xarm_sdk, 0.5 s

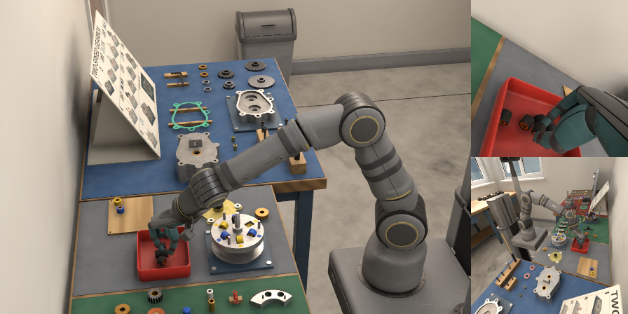R 553 -60 32, 0 0 -100, 83 -56 0, 4, tips 13 26 105, 14 48 105, 6 38 53. Base. Camera 547 993 979, -12 -82 -56, -99 15 -1
arm.set_servo_cartesian([553.2, -60.4, 32.3, 179.8, 0.0, 56.0])
arm.set_gripper_position(41)
arm.move_thumb(13.0, 26.4, 104.6)
arm.move_index(13.9, 47.8, 104.7)
arm.move_middle(5.7, 37.9, 53.1)
base.move(0.0, 0.0, 0.0)

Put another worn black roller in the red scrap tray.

arm.set_servo_cartesian([553.7, -61.1, 25.5, 180.0, 0.0, 56.0])
arm.set_gripper_position(4)
arm.move_thumb(15.0, 37.7, 101.5)
arm.move_index(14.9, 40.1, 102.8)
arm.move_middle(5.7, 37.5, 53.3)
base.move(-0.1, 0.1, 0.0)
